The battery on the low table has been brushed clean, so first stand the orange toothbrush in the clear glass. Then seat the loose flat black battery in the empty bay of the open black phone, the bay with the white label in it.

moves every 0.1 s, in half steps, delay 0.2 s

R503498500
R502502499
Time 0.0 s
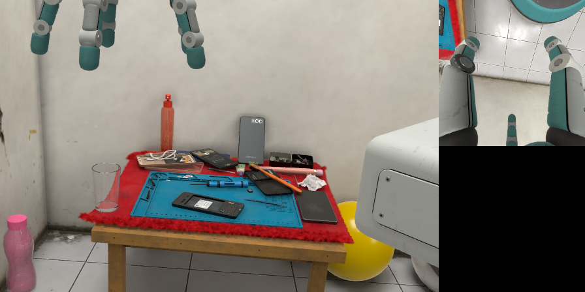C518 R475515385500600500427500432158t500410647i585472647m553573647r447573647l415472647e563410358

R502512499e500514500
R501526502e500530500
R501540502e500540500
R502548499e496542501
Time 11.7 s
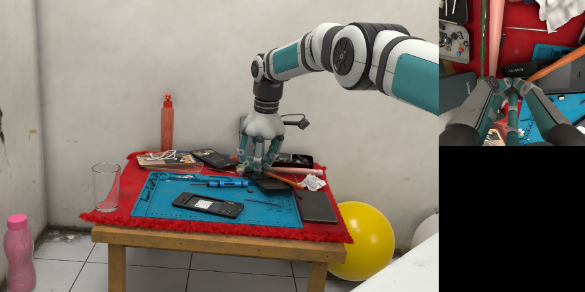C518 R533605538501600508423506437019t500490647i508498650m510516647r489519647l491497651e560520437

R499460498i493504496
R500446497t500503497
R500438497
R500438500l509506495
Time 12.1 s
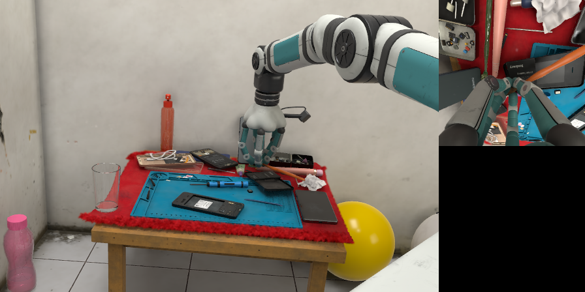C518 R533599538501600508423506437019t500489647i508499650m510516647r489519647l491497651e560517436

R499446498
R500460497
R502474499
Rl508506495
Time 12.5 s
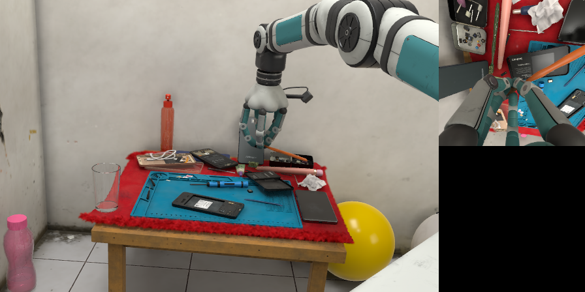C518 R533587538501600508423506437019t500489646i508499650m510516647r489519647l491497651e560511435

hold
hold
hold
hold
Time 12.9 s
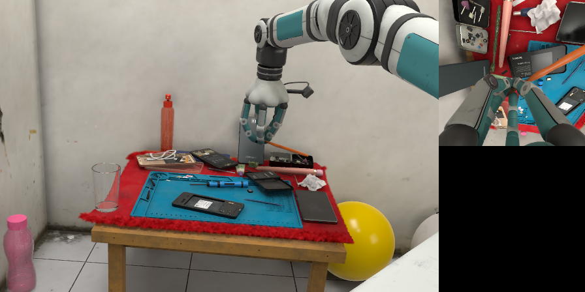C518 R533585538501600508423506437019t500489646i508499650m510516647r489520647l491497651e561510435

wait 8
Rt500503498
hold
hold
hold
Rl508506496
R497496497
R489492493503500500500
R479486486504498502500
R462478474509498505500
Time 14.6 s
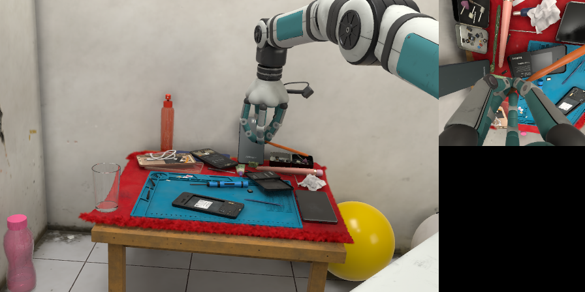C518 R533585538501600508423506437019t500489646i508499649m510516647r489520647l491497651e560510435

R446472464516498507500
R430462454522498511500
R423460449526496513500
R419460447528496516500
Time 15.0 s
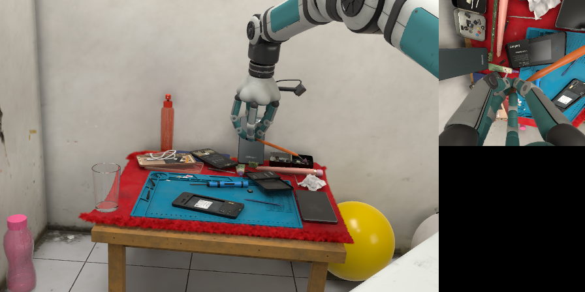C518 R525581533497599515423508436019t500489646i508499649m510516647r489520647l491497651e558495429

R419460447528496519500
R420460449529496520500
R423462449529496520500
R424464450529494523500
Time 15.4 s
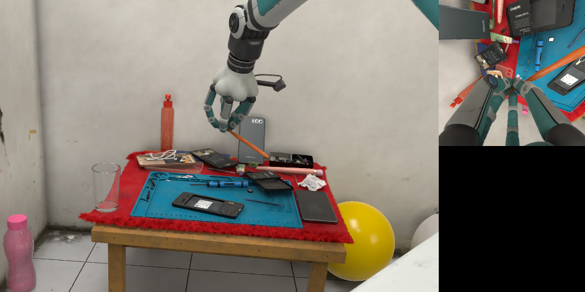C518 R507573523486593535424512436019t500489646i508499649m510516647r489520647l491497651e555475416

R424464450527494524500
R426464452526494526500
R427464454525494528500
R428466455525494528500
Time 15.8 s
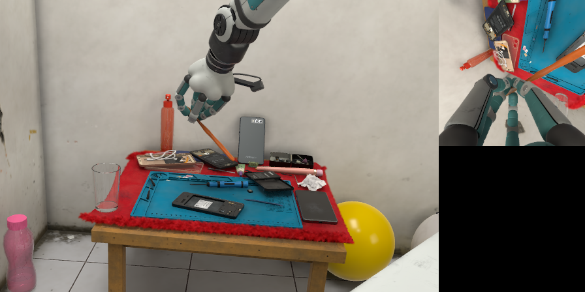C518 R490565513470580553424514436019t500489646i508499649m510516647r489520647l491497651e554464403

R428466455523494528500
R428466455523492528500
R428466455522492531500
R429470457521492532500
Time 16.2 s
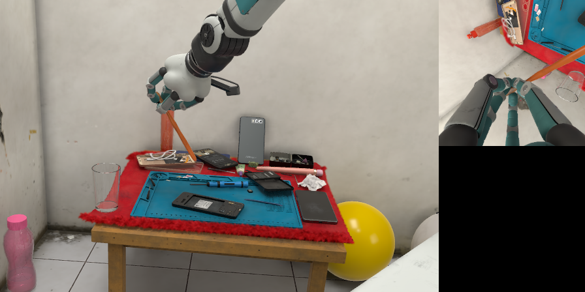C518 R473557503453561564424510435019t500489646i508499649m510516647r489520647l491497651e552460396

R432470457519492531500
R436472459519490531500
R439474462518490529500
R449486469516492526500
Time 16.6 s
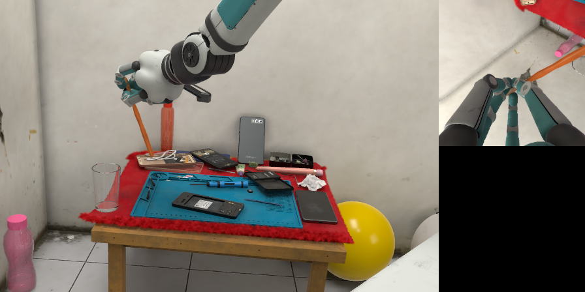C518 R457550494438538569427504432019t500489646i508499649m510516647r489520647l491497651e548460393

R461498477512494521500
R475508484507496515500
R488512492503498507500
R496508498
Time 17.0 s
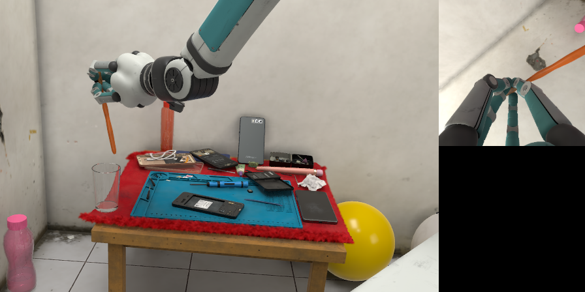C518 R446546487429518568430499428019t500489646i508499649m510516647r489520647l491497651e542464394

hold
hold
R503498500
hold
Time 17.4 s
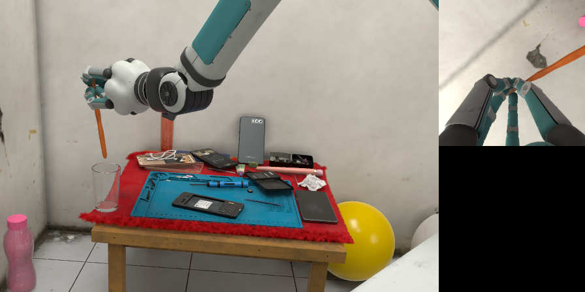C518 R444548487428514568431497428019t500489646i508499649m510516647r489520647l491497651e540466395

hold
hold
hold
hold
R503498500
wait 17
R501502502
R501510502
R500522500499500498500
R500534500499500496500
